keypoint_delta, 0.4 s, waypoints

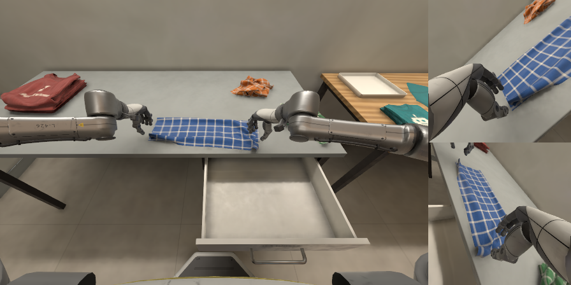R 182 488 474, -2 100 3, -60 -4 80, 40, tips 14 22 134, 25 78 135, 6 78 135, -12 79 131. L -300 486 514, 1 100 5, -17 5 -98, 40, tips 14 -22 134, 25 -79 136, 6 -79 135, -11 -79 131. Base. Head 0 49. Camera 1366, 0 75 66, 100 0 0

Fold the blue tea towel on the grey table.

R494511484521498511481500479t500500500i500500500m500500500r500500500 L500500500501500505499500496t500500500i500500499m500499500 B500500500 E500500
